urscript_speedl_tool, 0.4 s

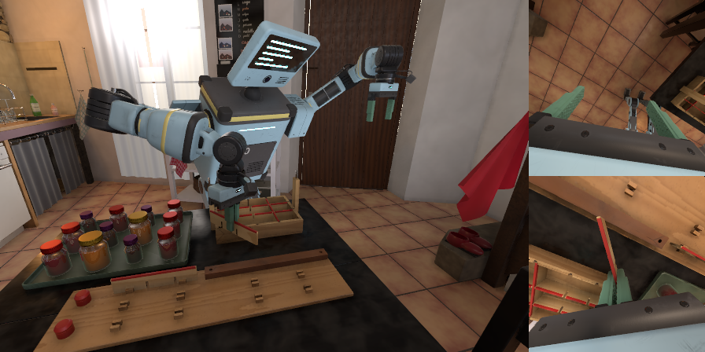R -87 332 549, -4 100 1, -62 -2 -78, 3. L 437 93 927, 0 100 0, -84 0 -55, 110. Base. Camera 1172, 0 33 94, 100 1 0

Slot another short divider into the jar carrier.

speedl(in_tool([-0.123, -0.261, -0.005, 0.06, -0.03, 1.14]), a=5) # right
rq_move(254) # right
speedl(in_tool([0.000, 0.000, 0.000, 0.00, 0.00, 0.00]), a=5) # left
rq_move(0) # left
set_base([0.000, 0.000, 0.000])
